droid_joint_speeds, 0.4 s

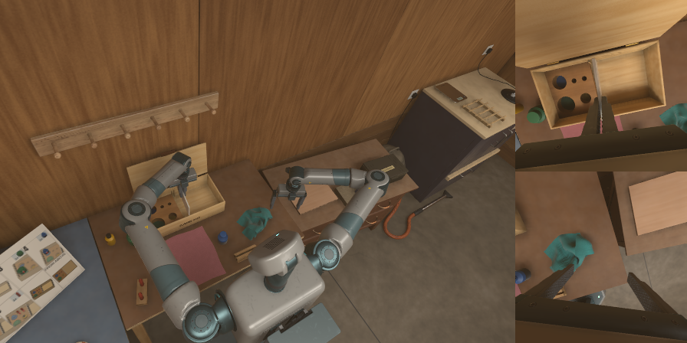R joints 112 74 -123 128 -93 77 -100, 440 -405 161, 0 0 -100, -45 -89 0, 128. L joints 95 11 -104 69 97 -79 52, 721 28 176, 4 0 -100, -8 -100 0, 5. Torso joints 745. Base. Camera -151 355 1537, 47 -42 -77, -51 -85 14

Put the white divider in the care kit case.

[0.00, 0.00, 0.00, 0.00, 0.00, 0.00, 0.00, 0.00, -0.03, -0.03, -0.06, -0.08, 0.02, 0.06, 0.00, 1.00, 0.001, 0.000, 0.000, 0.000]
